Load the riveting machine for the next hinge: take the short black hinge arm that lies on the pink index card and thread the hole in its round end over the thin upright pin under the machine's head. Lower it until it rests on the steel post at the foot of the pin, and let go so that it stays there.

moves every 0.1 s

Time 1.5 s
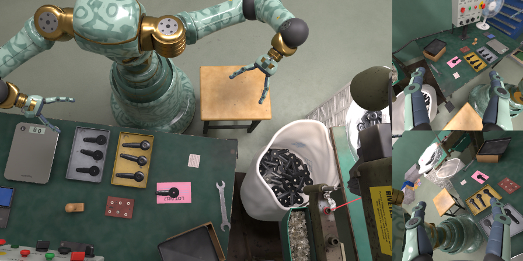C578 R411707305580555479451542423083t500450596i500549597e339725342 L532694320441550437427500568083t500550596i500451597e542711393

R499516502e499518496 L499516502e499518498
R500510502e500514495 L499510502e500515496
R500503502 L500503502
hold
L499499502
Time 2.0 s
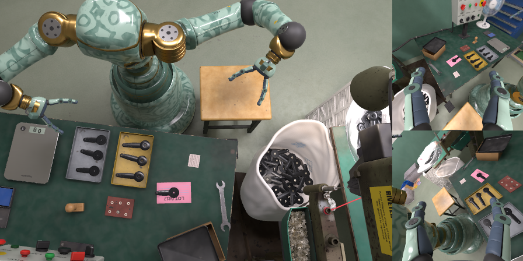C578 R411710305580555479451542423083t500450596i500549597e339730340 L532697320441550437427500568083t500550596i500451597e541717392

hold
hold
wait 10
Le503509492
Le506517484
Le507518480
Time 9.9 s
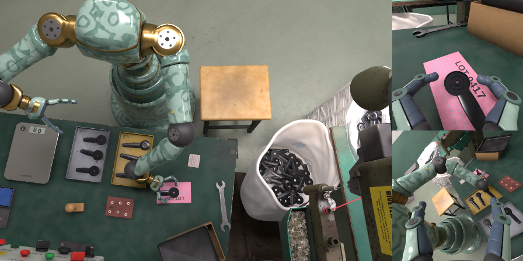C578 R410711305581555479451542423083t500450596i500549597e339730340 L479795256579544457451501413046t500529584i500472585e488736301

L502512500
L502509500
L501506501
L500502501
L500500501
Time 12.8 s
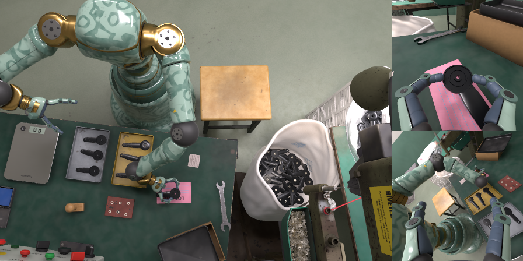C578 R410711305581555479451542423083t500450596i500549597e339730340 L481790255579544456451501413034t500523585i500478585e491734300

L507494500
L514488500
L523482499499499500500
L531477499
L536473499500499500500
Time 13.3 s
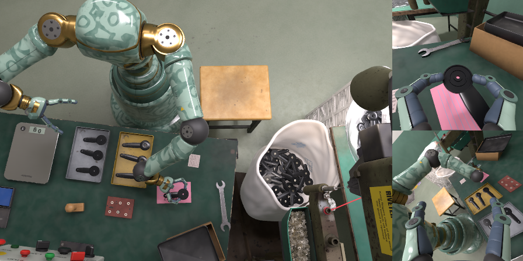C578 R410710305581555479451542423083t500450596i500549597e339730340 L491783254579543457452500412034t500523585i500478585e500728301

L539470498
L540469498500499499500
L540469499
L540469499
L540469498499499500500
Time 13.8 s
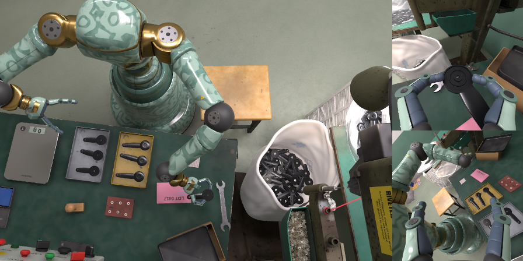C578 R410710305581555479451542423083t500450596i500549597e339730340 L512767253580543458453501412034t500523585i500478585e517717309

L540470498
L540470498500499499500
L540469499500499499500e518486518
L540469499
L540469499499499500500
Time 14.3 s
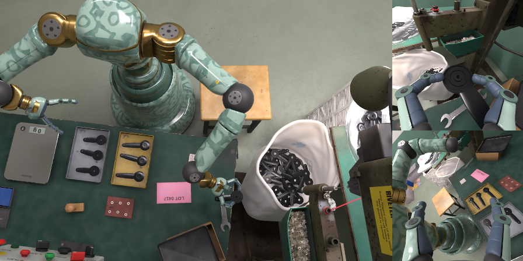C578 R410710305581555479451542423083t500450596i500549597e339730341 L534751252581542459455501411034t500523585i500478585e529710320

L540469498
L539469498500499499500
L539469499500499499500
L539469499
L539468498
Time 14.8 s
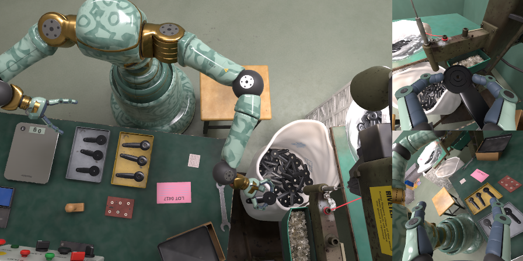C578 R411710305580555479451542423083t500450596i500549597e339730340 L556735250582542460456500410034t500523585i500478585e535708329

L539469498499499499500
L538470499
L534472499
L529476500500499500500
L523481500
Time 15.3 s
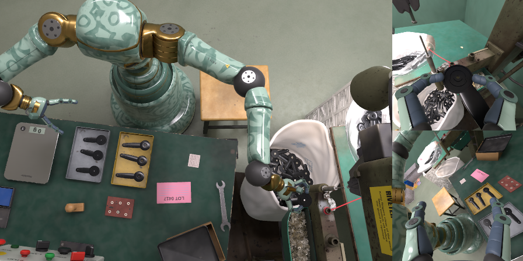C578 R411710305580555479451542423083t500450596i500549597e339730340 L576720249583541461457500410034t500523585i500478585e535705329

L517485500
L510490500500500499500
L506494501
L503496502
hold
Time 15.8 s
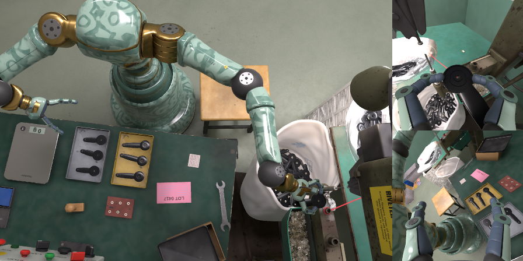C578 R411710305580555479451542423083t500450596i500549597e339730340 L582715249583541462458501409034t500523585i500478585e534704328

hold
hold
hold
L498499501
L497499502
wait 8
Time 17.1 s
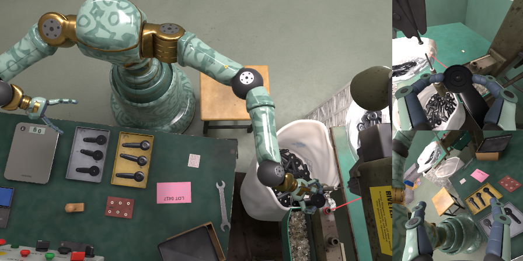C578 R411710305580555479451542423083t500450596i500549597e339730340 L581715249583541462458501409034t500523585i500478585e534704328

L505500508
L512501516
L519501523
L523502527
L520502524t500485491i500520490
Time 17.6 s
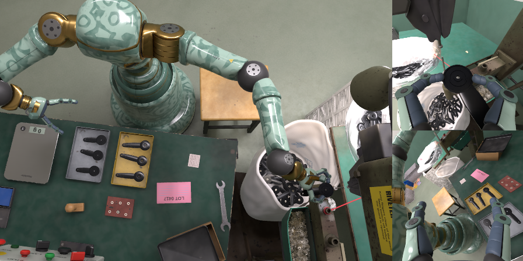C578 R411710305580555479451542423083t500450596i500549597e339730340 L589717257583541461458500409034t500523585i500478585e539707336

L514501518
L506500510
L501499504
Lt500487493i500522488
hold
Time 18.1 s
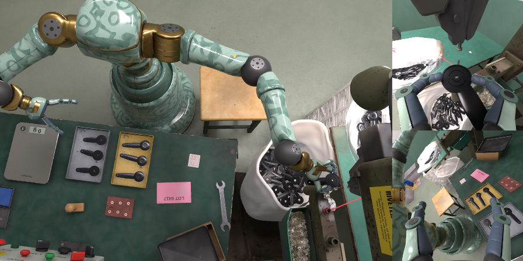C578 R411710305580555479451542423083t500450596i500549597e339730340 L593717262583541462458501409034t500522584i500477586e541709339

hold
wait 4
L505497498
L511497494
L514498493
L514499494
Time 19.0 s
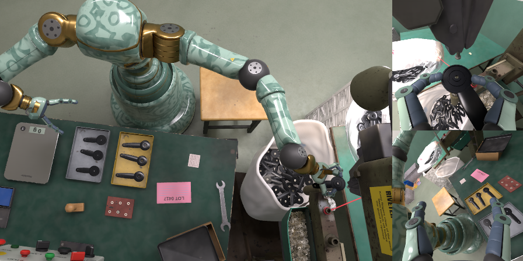C578 R411710305580555479451542423083t500450596i500549597e339730340 L597717259583541462458501409034t500522584i500477586e539707335

L512499495
L508499497
L504500500
L501501501
L499502501t500487494i500523486
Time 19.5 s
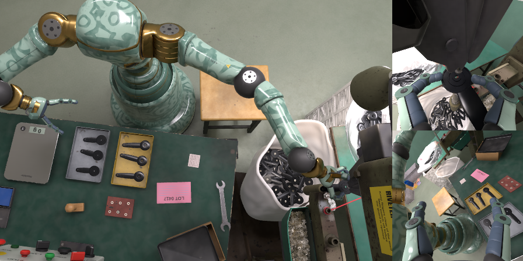C578 R411710305580555479451542423083t500450596i500549597e339730340 L601717257583541462458500409034t500522584i500477586e536707330

L498502502
L499502502
L499502501
L498502501
L498502501
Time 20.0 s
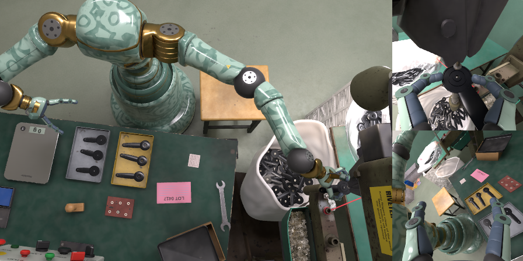C578 R411710305580555479451542423083t500450596i500549597e339730340 L601719257583541462458500409034t500523585i500478586e536707330

L499502502
L499501502
hold
hold
hold
L499503502e498498499
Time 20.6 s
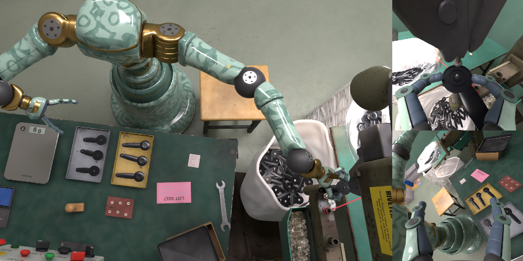C578 R411710305580555479451542423083t500450596i500549597e339730340 L601720257583541461458501409034t500523585i500478586e536708330

L499508502
L499511501
L499514501
L499514502
L499513502
